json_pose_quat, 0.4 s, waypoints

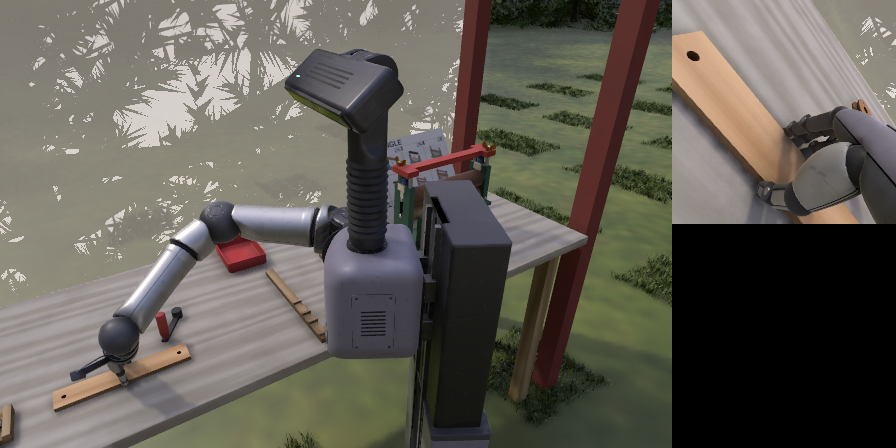R 581 -61 13, 1 3 -100, 56 -83 -2, 49, tips 9 23 104, 18 85 105, 3 84 106, -12 83 103. Base. Camera 98 675 771, 1 -88 -47, -100 1 -3
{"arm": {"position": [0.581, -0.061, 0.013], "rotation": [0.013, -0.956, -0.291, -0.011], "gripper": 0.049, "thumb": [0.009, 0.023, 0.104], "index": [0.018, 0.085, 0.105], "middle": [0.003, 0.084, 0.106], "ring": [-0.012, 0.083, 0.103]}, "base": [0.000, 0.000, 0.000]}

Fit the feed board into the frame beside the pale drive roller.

{"arm": {"position": [0.491, -0.105, 0.089], "rotation": [0.011, -0.861, -0.505, -0.053], "gripper": 0.035, "thumb": [0.009, 0.045, 0.097], "index": [0.018, 0.078, 0.107], "middle": [0.003, 0.078, 0.105], "ring": [-0.011, 0.073, 0.104]}}
